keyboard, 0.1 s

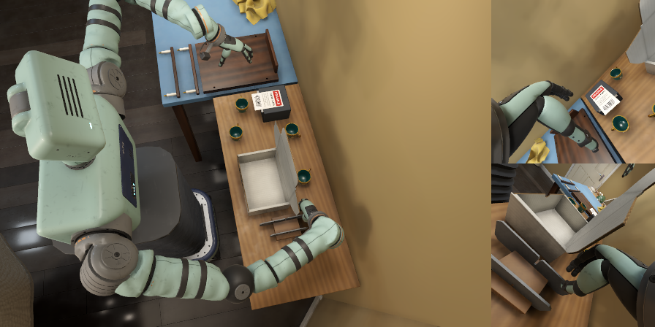R 196 1046 207, 0 100 -1, -21 1 98, 19, tips 13 24 105, 18 54 106, 4 55 105. L -35 839 677, 0 100 0, -98 0 -19, 81, tips 13 10 103, 18 -89 104, 3 -90 105. Base. Camera 1127, 0 94 35, 100 0 0

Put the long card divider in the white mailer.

R> f8 x1
